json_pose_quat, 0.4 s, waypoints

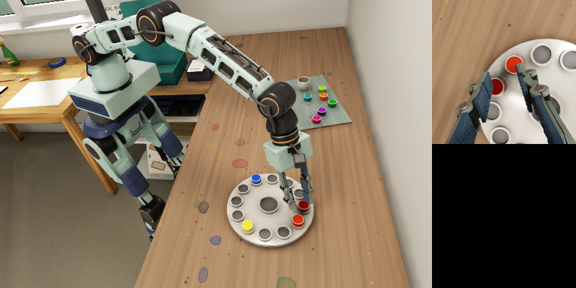R 773 -101 90, 26 -15 -95, -52 -85 -1, 36. Base. Camera 929 -554 745, -49 56 -67, 83 53 -17
{"arm": {"position": [0.773, -0.101, 0.090], "rotation": [0.036, 0.951, -0.269, 0.149], "gripper": 0.036}, "base": [0.000, 0.000, 0.000]}

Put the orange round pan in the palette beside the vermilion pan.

{"arm": {"position": [0.744, 0.045, 0.101], "rotation": [0.022, 0.978, -0.141, 0.150]}}
